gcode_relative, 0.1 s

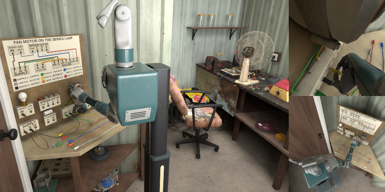R 260 -689 856, 49 -17 -86, -72 -63 -29, 2, tips 18 34 107, 19 56 108, 7 45 64, -10 43 56, -22 42 52. Base. Camera 248 788 1520, -31 -88 -35, -94 34 0

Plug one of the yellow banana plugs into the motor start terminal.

G91 G1 X1.2 Y-1.7 Z0.0 A0.0 B0.0 C0.0 S0.0
M100 (thumb) 0.4 2.5 -1.5
M100 (index) 1.0 -2.0 -1.5
